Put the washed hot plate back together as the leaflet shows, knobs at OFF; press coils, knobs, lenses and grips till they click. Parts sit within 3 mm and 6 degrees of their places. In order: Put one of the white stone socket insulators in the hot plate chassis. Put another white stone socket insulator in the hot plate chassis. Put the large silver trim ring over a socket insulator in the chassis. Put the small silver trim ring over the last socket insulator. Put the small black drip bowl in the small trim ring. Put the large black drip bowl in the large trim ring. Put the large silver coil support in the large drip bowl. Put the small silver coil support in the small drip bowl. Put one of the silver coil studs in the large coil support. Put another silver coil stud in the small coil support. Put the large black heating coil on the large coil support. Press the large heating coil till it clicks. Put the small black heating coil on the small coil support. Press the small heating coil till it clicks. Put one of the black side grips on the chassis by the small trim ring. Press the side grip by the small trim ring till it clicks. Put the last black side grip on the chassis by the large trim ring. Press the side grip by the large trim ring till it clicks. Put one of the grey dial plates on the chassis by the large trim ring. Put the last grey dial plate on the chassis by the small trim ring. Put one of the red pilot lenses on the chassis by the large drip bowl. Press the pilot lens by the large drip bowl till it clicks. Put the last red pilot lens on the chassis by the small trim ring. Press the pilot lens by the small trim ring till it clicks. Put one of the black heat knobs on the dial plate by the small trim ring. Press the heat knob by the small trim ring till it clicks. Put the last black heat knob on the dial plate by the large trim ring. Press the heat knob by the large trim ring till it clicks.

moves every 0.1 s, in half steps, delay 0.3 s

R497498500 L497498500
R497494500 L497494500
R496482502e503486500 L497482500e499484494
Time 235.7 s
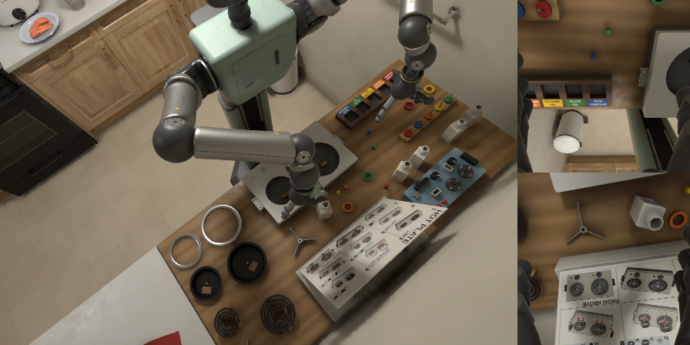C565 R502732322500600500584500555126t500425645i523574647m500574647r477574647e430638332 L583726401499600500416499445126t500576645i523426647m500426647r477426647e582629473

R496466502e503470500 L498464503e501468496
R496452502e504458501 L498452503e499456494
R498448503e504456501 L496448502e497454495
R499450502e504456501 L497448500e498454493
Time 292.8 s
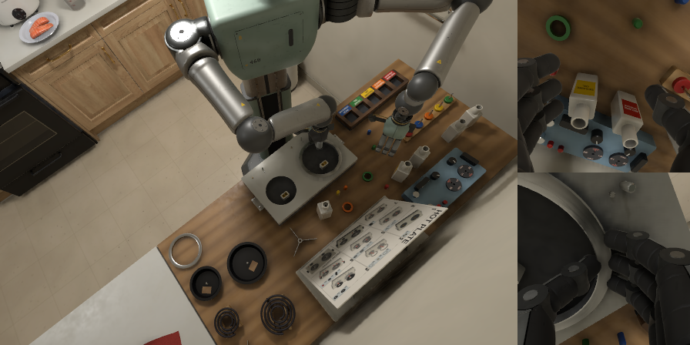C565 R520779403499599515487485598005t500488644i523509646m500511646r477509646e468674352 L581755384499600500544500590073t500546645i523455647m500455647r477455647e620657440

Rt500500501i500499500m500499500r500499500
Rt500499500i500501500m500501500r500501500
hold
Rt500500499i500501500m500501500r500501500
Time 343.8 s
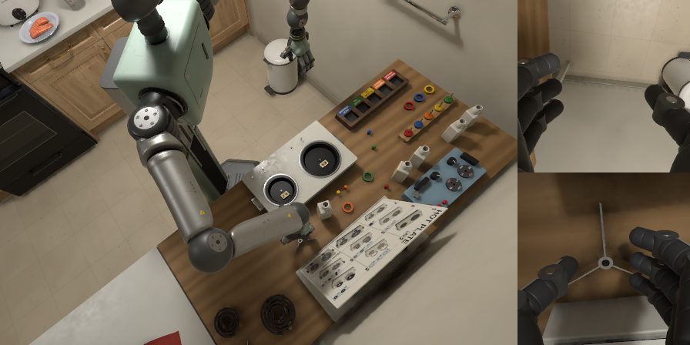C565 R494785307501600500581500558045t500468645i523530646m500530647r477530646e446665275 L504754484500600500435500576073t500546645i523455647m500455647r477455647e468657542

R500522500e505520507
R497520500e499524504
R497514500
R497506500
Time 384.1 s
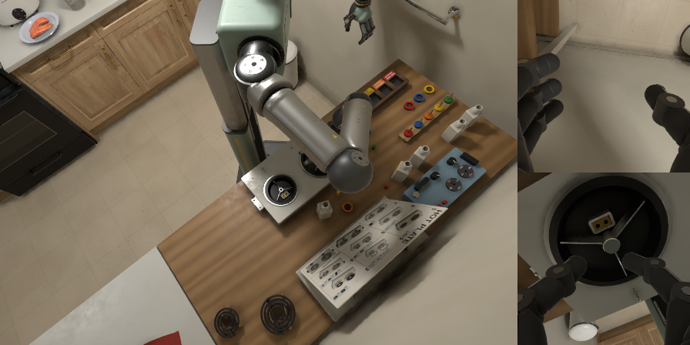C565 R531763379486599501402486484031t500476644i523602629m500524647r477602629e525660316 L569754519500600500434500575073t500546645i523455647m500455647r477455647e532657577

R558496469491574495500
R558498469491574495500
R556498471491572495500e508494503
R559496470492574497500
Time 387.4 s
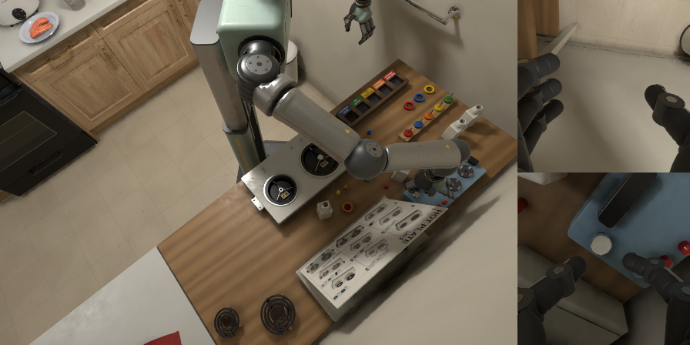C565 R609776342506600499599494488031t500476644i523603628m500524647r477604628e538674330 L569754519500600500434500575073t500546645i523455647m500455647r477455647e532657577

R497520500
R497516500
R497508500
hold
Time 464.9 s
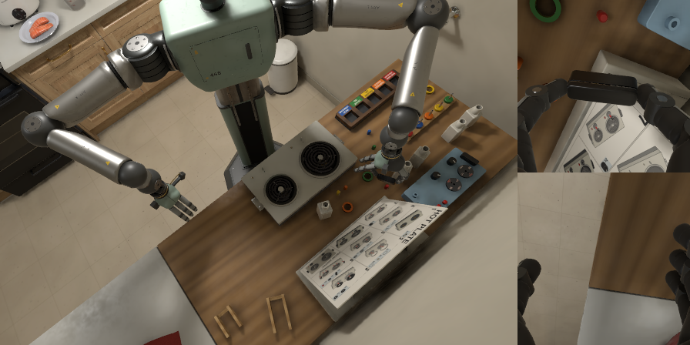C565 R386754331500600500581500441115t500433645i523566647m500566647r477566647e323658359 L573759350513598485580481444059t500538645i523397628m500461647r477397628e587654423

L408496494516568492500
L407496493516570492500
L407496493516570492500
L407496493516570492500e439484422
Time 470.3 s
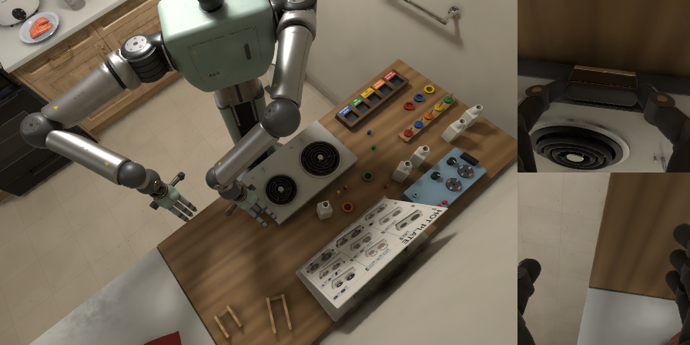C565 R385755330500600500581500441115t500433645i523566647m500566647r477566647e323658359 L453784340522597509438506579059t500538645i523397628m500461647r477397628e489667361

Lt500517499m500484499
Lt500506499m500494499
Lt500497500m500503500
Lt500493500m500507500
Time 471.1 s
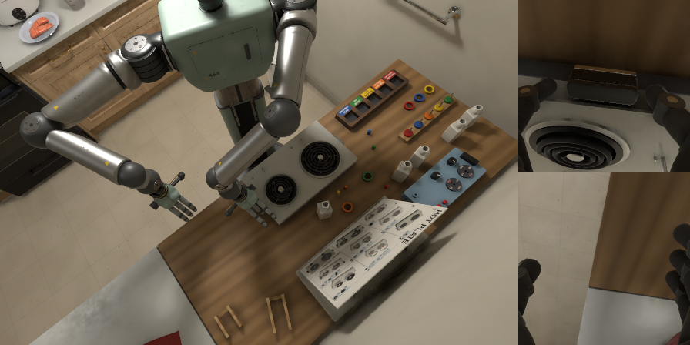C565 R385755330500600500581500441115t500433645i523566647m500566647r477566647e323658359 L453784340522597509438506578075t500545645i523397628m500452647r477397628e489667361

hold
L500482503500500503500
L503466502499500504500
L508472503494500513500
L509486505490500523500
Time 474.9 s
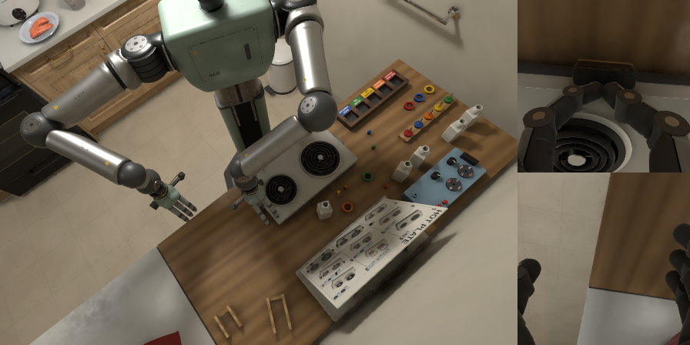C565 R385755330500600500581500441115t500433645i523566647m500566647r477566647e323658359 L455779340499600501438499578000t500507644i523397628m500493646r477397628e512661360

L502500504
L503510502
L503520502
L500522503
L500522503
L502528501t500497499m500505498
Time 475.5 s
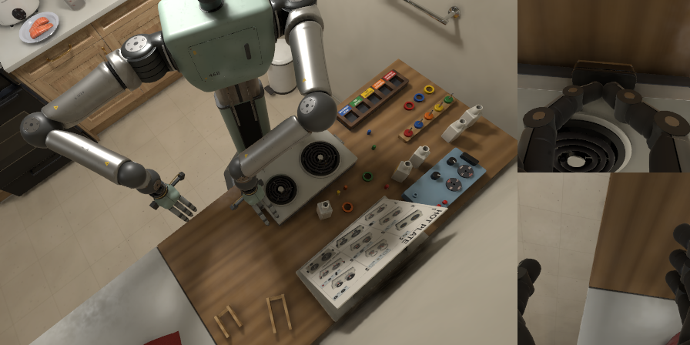C565 R385755330500600500581500441115t500433645i523566647m500566647r477566647e323658359 L455780341499600501438499578000t500507644i523397628m500493646r477397628e511662360

L502534501m500508497
L502536501t500497500m500512496
L503534500t500497501m500514496
Lt500497502m500515496
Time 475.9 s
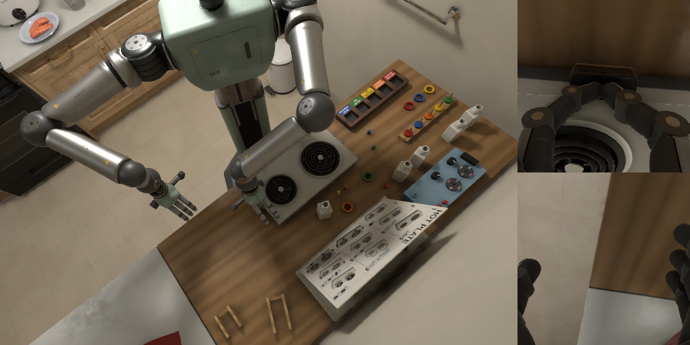C565 R385754331500600500581500441115t500433645i523566647m500566647r477566647e323657359 L454782341499600501438499578000t500506643i523397628m500492645r477397628e511664360

Lt500497504m500514497
L503532500
L503518500500500497500
L501504498502500494500m500503498
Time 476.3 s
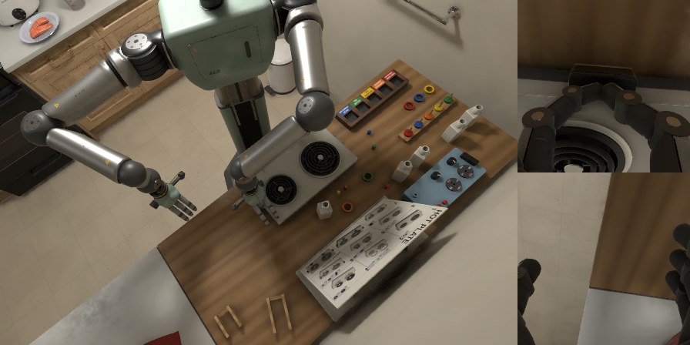C565 R385754331500600500581500441115t500433645i523566647m500566647r477566647e323658358 L454782341499600501438499578000t500506642i523397628m500493645r477397628e510664360

L500500497505500484500
L495500496509500476500t500498500m500503497
L492500497511500470500t500498500
L493498499509500472500t500499500
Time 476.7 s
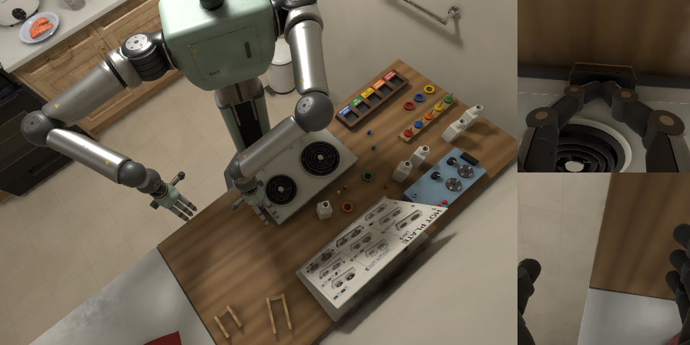C565 R385755330500600500581500441115t500433645i523566647m500566647r477566647e323658359 L454781341502600503438499579000t500506646i523397628m500492647r477397628e506663359

L496498502506500482500
hold
L503498502498500499500
hold
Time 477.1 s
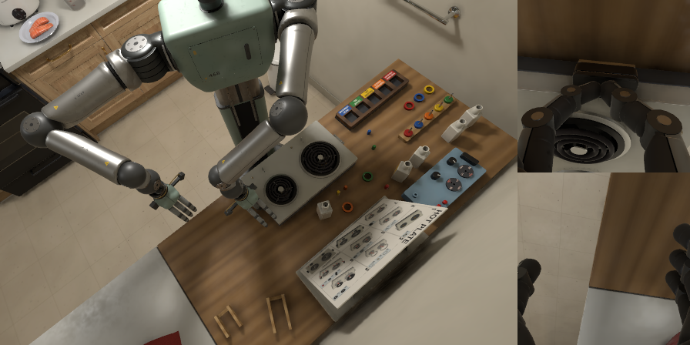C565 R385755330500600500581500441115t500433645i523566647m500566647r477566647e323658359 L453780340521597510439505579000t500505646i523397628m500491646r477397628e489665360

hold
hold
hold
hold
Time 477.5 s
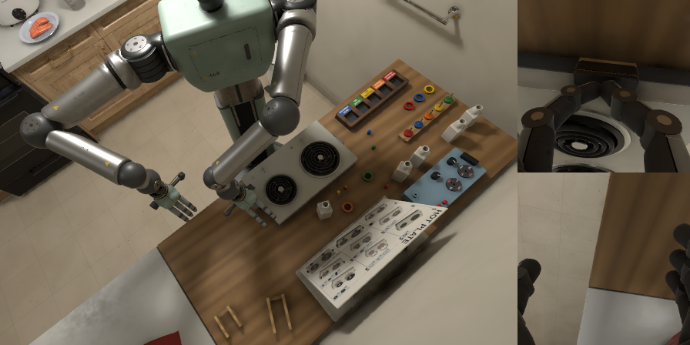C565 R386754330500600500581500441115t500433645i523566647m500566647r477566647e323657359 L453780339523597510439506579000t500506647i523397628m500491646r477397628e488665361

L500500503
hold
hold
hold
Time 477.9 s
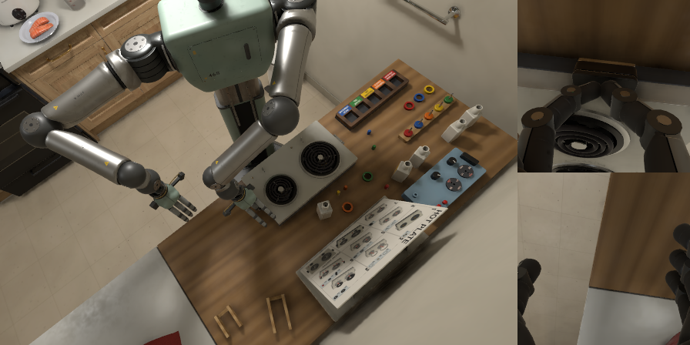C565 R385754330500600500581500441115t500433645i523566647m500566647r477566647e323658359 L453780340523597510439506579000t500506647i523397628m500491646r477397628e488665361

Lt500509499m500490500
Lt500519499m500486501
Lt500522500m500484502
Lt500523500m500483502
Lt500524498m500483500
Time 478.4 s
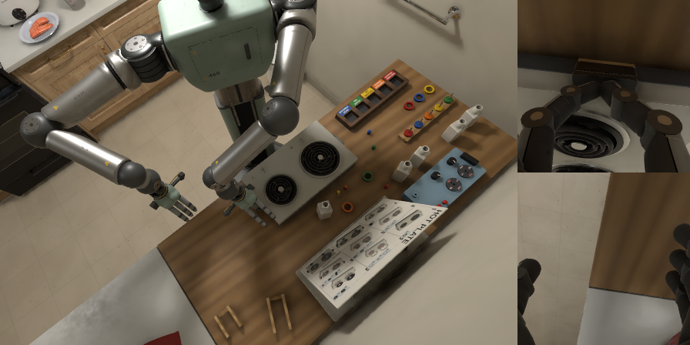C565 R385754330500600500581500441115t500433645i523566647m500566647r477566647e323658359 L453780340523597510439506579004t500509646i523397628m500487646r477397628e488665361

L502500504t500525497m500484499
Lt500527496m500487499
Lt500514499
Lt500503501
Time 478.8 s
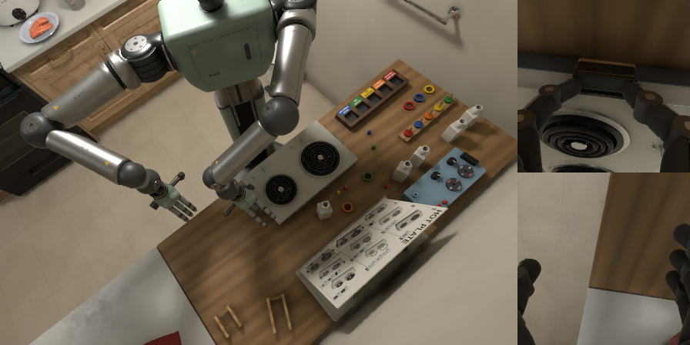C565 R385754330500600500581500441115t500433645i523566647m500566647r477566647e323658359 L453780339523597510439506579044t500530646i523397628m500469648r477397628e488665361

Lt500496502
hold
hold
hold
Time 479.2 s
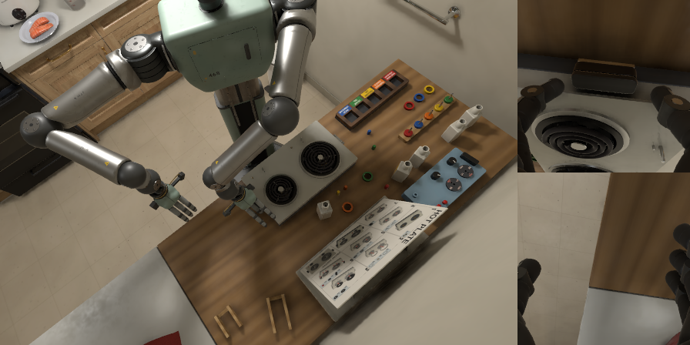C565 R385755330500600500581500441115t500433645i523566647m500566647r477566647e323658359 L453781340523597510439506579076t500550644i523397628m500457647r477397628e488665361

Lt500499500
L503498502
hold
L503498502
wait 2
L503508502
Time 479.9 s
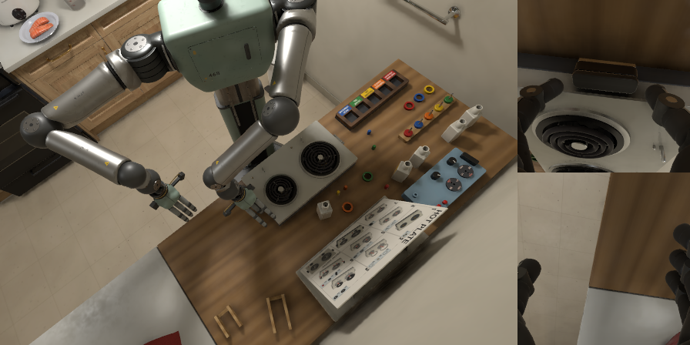C565 R385755330500600500581500441115t500433645i523566647m500566647r477566647e323658359 L453780339523597510439506579072t500547645i523397628m500456647r477397628e488665361

L505516504
L502520504
L500518503
L502510504
L503502502
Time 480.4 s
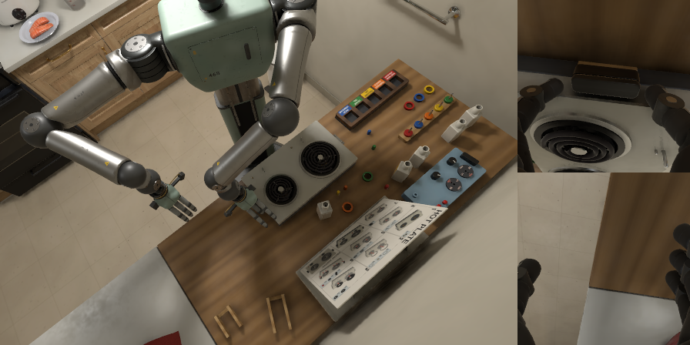C565 R385755330500600500581500441115t500433645i523566647m500566647r477566647e323658359 L453784340523597510439506579072t500547645i523397628m500456647r477397628e488667361

hold
hold
Lt500491500m500509500
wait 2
Lt500495500m500505500
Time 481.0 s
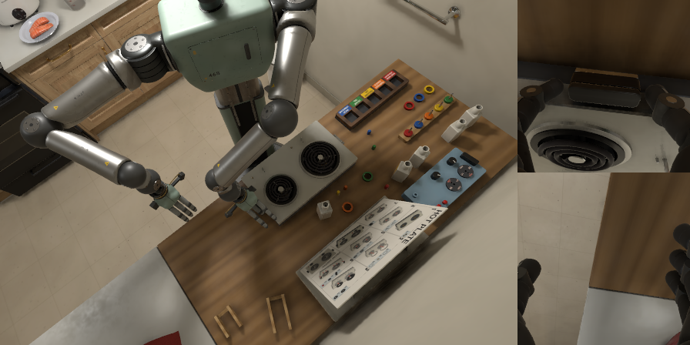C565 R385755330500600500581500441115t500433645i523566647m500566647r477566647e323658359 L453785340523597510439506579072t500547645i523397628m500456647r477397628e487668361

Lt500493500m500508499
Lt500490499m500510498
Lt500488498m500511498
Lt500486497m500512498
Lt500485497m500514498
Lt500484497m500515498
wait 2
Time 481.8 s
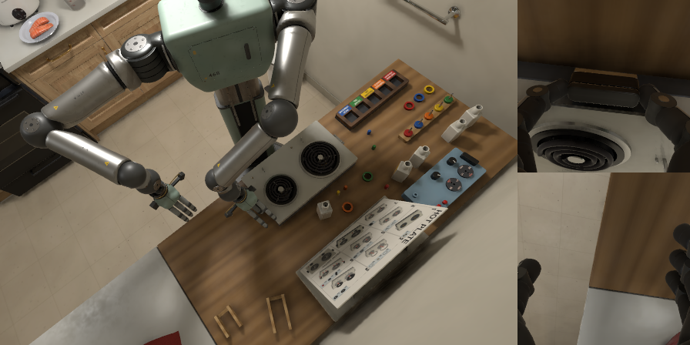C565 R385755331500600500581500441115t500433645i523566647m500566647r477566647e323658359 L453785340523597510439506579059t500539645i523397628m500462647r477397628e487668361

L503494500
L503492500
L504492501
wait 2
Lt500513500m500491500
Lt500521499m500487500
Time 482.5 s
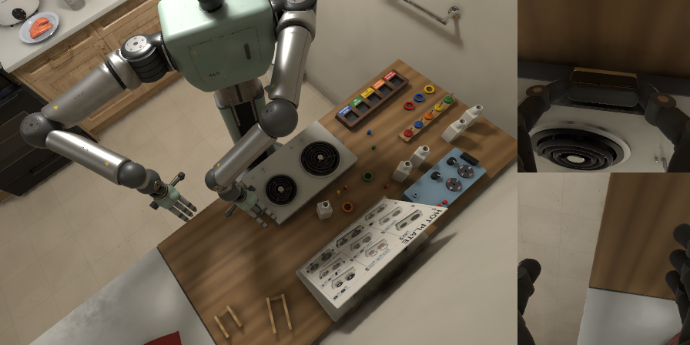C565 R385755330500600500581500441115t500433645i523566647m500566647r477566647e323658359 L453785340523597510439506579059t500538645i523397628m500462647r477397628e488668361

Lt500524497m500485499
Lt500510499m500495500
Lt500496500m500503499
Lt500489501m500506500
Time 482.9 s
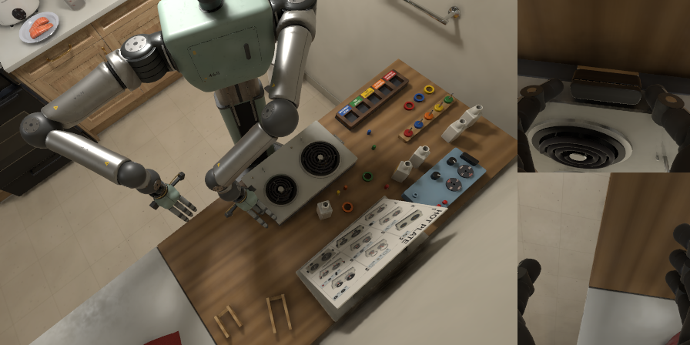C565 R385754330500600500581500441115t500433645i523566647m500566647r477566647e323657359 L454784339523597510439506579085t500554645i523397628m500451647r477397628e488667361

Lt500490501
hold
hold
L500460503t500498500
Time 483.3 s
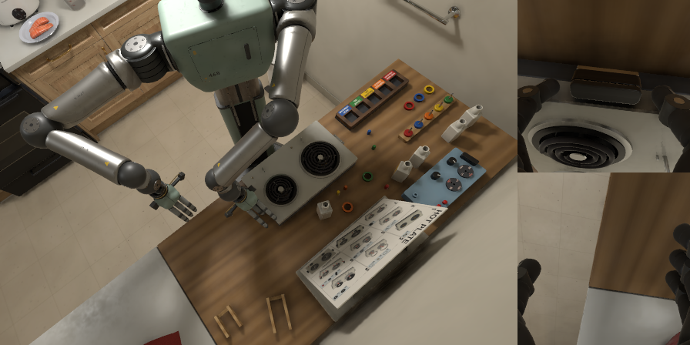C565 R385755330500600500581500441115t500433645i523566647m500566647r477566647e323658359 L453784339523597510439506579077t500549645i523397628m500454647r477397628e488667361

L509426505497494500500
L550432514493472499500
L594458526488448499500
L621476531484438500500
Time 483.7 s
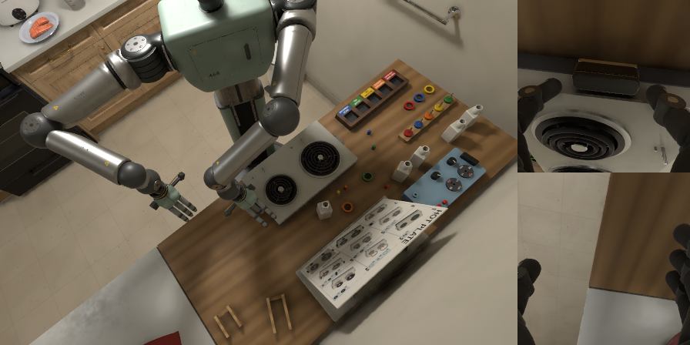C565 R385755330500600500581500441115t500433645i523566647m500566647r477566647e323658359 L454777340523597510438507578074t500547645i523397628m500455647r477397628e491662360

L629484533486436502500
L626486533487436500500
L621486534488436499500
L622486535488436499500
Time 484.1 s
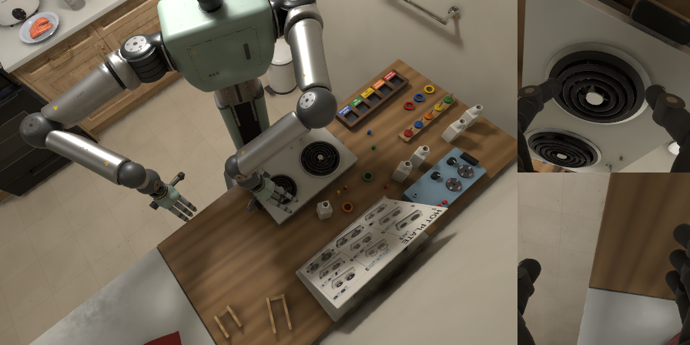C565 R386755330500600500581500441115t500433645i523566647m500566647r477566647e323658359 L477770345519598509411513544074t500546645i523397628m500455647r477397628e520657361

L625486535488436499500
L625486535490436500500
L628486535490434500500
L625486532490436500500
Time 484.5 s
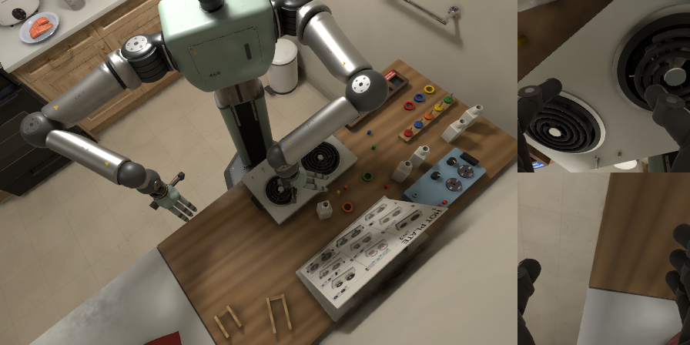C565 R385755330500600500581500441115t500433645i523566647m500566647r477566647e323658359 L500768351515598508401515503074t500546645i523397628m500455647r477397628e541655368

L626486533490436500500
L625486535492436501500
L625484535493436499500e570494606
L625484535494434501500e556492603
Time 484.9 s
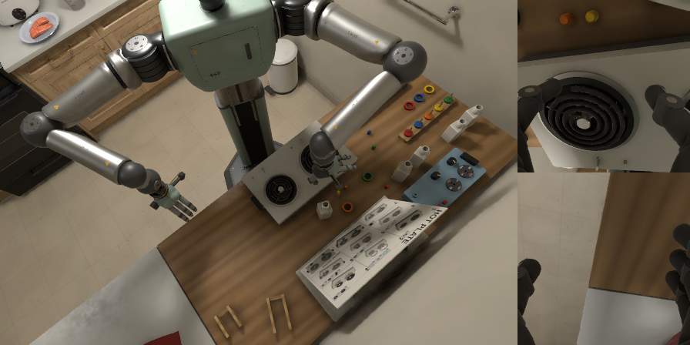C565 R386754330500600500581500441115t500433645i523566647m500566647r477566647e323658359 L530764359511599507415513449074t500546645i523397628m500455647r477397628e571653392

L621486534494436501500e546498600
L621486534494436501500e535502594
L621486534494436501500e526508587
L624484534494434501500e519504579
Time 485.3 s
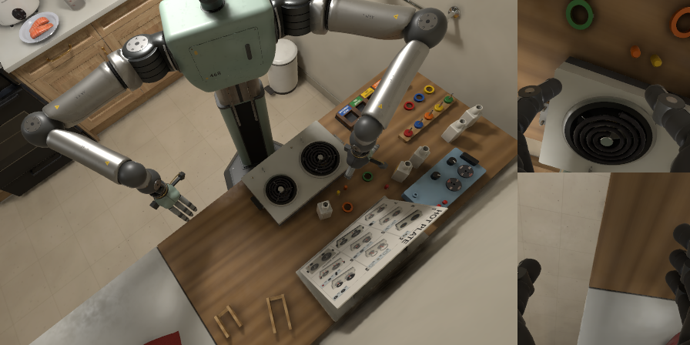C565 R386754331500600500581500441115t500433645i523566647m500566647r477566647e323658359 L557761365507600506449509414074t500546645i523397628m500455647r477397628e585652416

L621486534497436500500
L620486538497436500500
L617486542497436500500
L617486549499434502500
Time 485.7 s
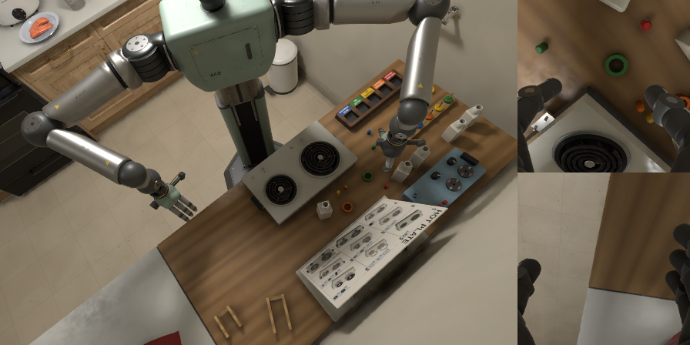C565 R386754331500600500581500441115t500433645i523566647m500566647r477566647e323658359 L581759371503600505489505401074t500546645i523397628m500455647r477397628e589653430

L609490555499436502500
L606492566499436502500
L604492574500434500500
L597494577502436501500
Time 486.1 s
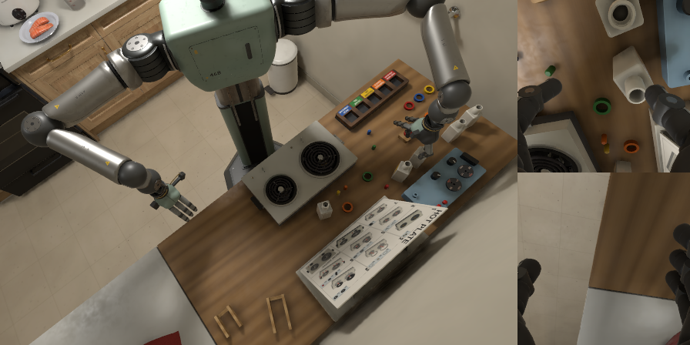C565 R386754331500600500581500441115t500433645i523566647m500566647r477566647e323658359 L609756382498600504543505410074t500546645i523397628m500455647r477397628e590656444

L593494579502438501500
L580494570502446501500
L561496555502458501500
L534496532500476500500
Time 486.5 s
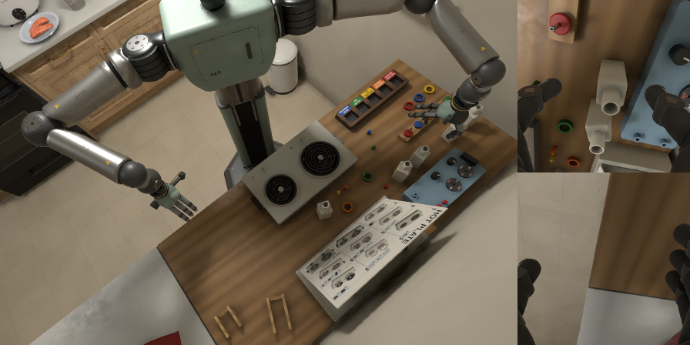C565 R386754331500600500581500441115t500433645i523566647m500566647r477566647e323658359 L630755396495600503577506436074t500546645i523397628m500455647r477397628e590657448

L510496510501492498500
hold
hold
hold
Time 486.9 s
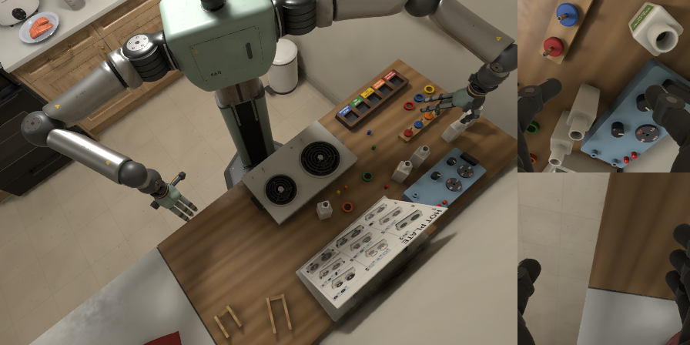C565 R386754331500600500581500441115t500433645i523566647m500566647r477566647e323658359 L641755406493600503591507458074t500546645i523397628m500455647r477397628e590658446

hold
L494498501
hold
L494496501
hold
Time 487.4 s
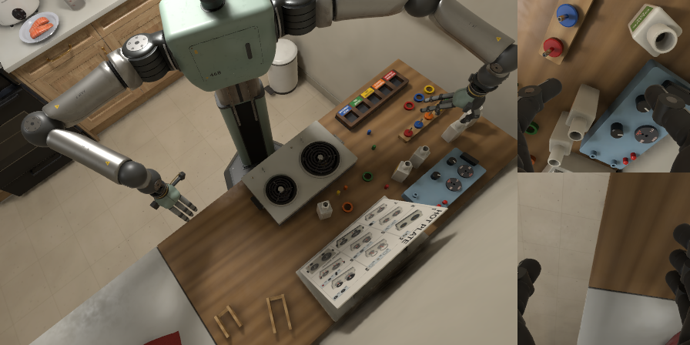C565 R386754331500600500581500441115t500433645i523566647m500566647r477566647e323658359 L641755406494600503591507458074t500546645i523397628m500455647r477397628e590658446

L496498502
hold
B498502498
B494509491
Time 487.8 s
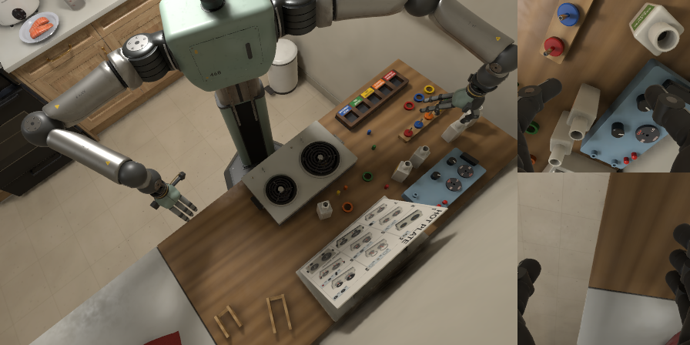C565 R386754331500600500581500441115t500433645i523566647m500566647r477566647e323658359 L640755405494600503591507458074t500546645i523397628m500455647r477397628e590658447

B487520481
B481531471
B475539463
B471546456
B468551452
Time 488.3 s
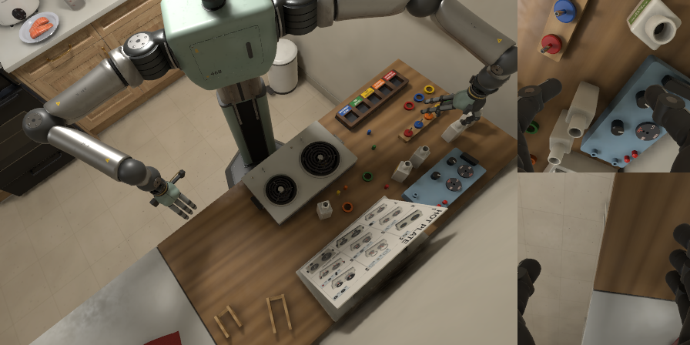C565 R385755337501600500579500438115t500433645i523566647m500566647r477566647e324658372 L642754402494600504589507455074t500546645i523397628m500455647r477397628e596658446

B466555448
B467554448
B468553449
B469550452
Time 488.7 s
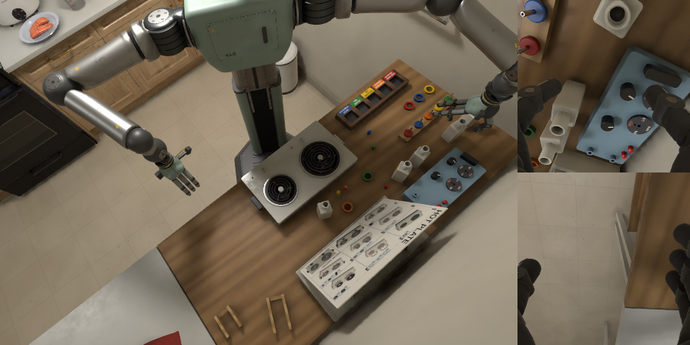C565 R388754364500600500569500428115t500433645i523566647m500566647r477566647e333658408 L652755394494600504582507443074t500546645i523397628m500455647r477397628e612658442

B472545457
B476539463
B481530472
B488519482
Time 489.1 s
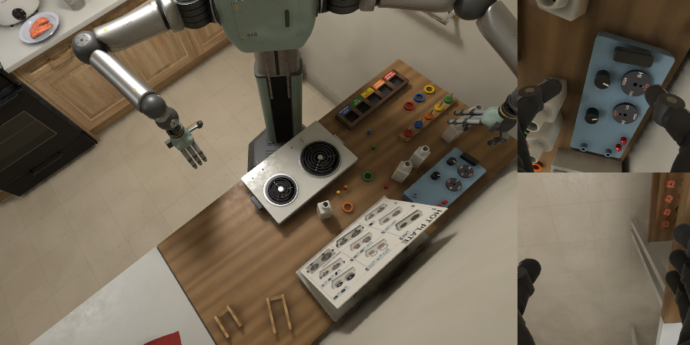C565 R395754392500600500558500419115t500433645i523566647m500566647r477566647e346658442 L660755382495600505573507432074t500546645i523397628m500455647r477397628e627658435

B494508491
hold
hold
hold
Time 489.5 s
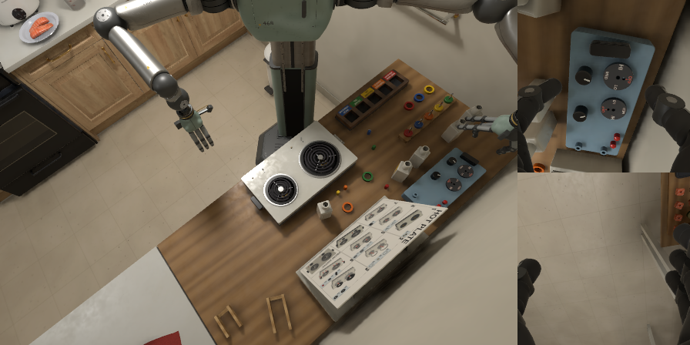C565 R401754405500600499552500414115t500433645i523566647m500566647r477566647e353658456 L665755376495600505567507426074t500546645i523397628m500455647r477397628e634658432

hold
hold
hold
hold
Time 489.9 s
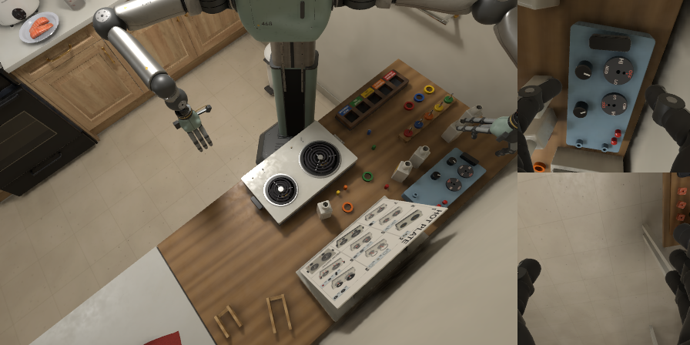C565 R399755405500600500552500414115t500433645i523566647m500566647r477566647e353658456 L662754374496600505567507426074t500546645i523397628m500455647r477397628e633658432

hold
hold
L499544504
L503592505
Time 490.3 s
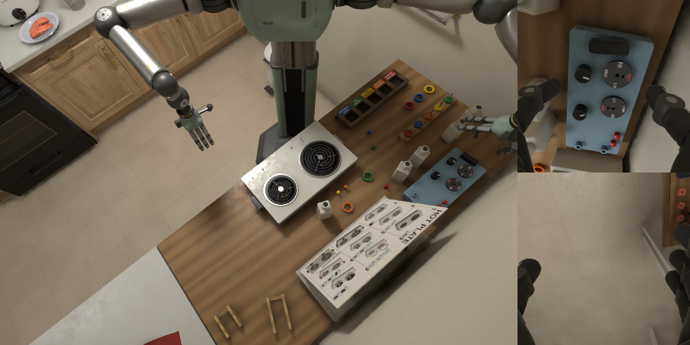C565 R400754405500600500552500414115t500433645i523566647m500566647r477566647e353658456 L664755375495600505567507426074t500546645i523397628m500455647r477397628e634658432

L505600507
L502578504498500499500
L499542504
hold
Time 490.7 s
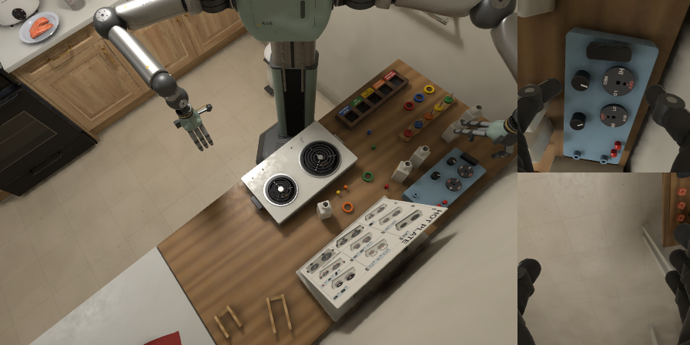C565 R400754405500600500552500414115t500433645i523566647m500566647r477566647e353658456 L664768376495600506567507426074t500546645i523397628m500455647r477397628e631663428

hold
hold
hold
L499498502
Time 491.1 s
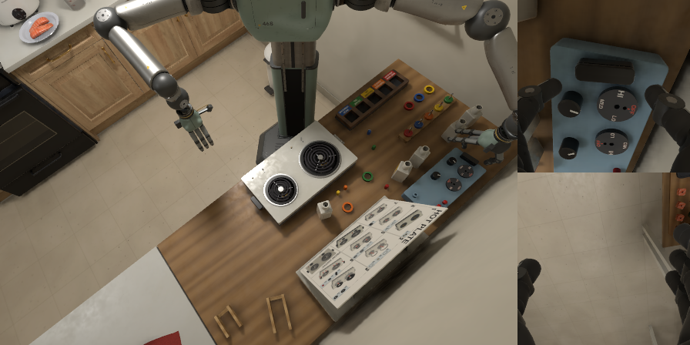C565 R400754405500600500552500414115t500433645i523566647m500566647r477566647e353658456 L664776376496600505567507426074t500546645i523397628m500455647r477397628e630666427

L499508502500498500500
L498524503500496500500
L496530505500496500500
L498526503
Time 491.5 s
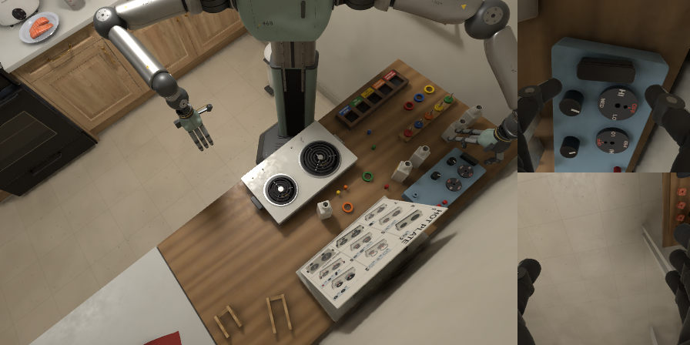C565 R400754405500600500552500414115t500433645i523566647m500566647r477566647e353658456 L664776376496600505567507426074t500546645i523397628m500455647r477397628e630666426

L500520503
L499518502
L499514502
hold
